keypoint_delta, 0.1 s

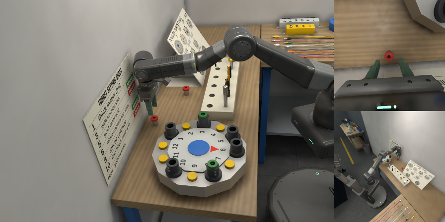R -170 800 1091, 0 100 -1, -24 -1 -97, 52. Base. Camera 895, -8 60 80, 99 13 0

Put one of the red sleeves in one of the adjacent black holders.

R499516502499500500500500500 B500500500
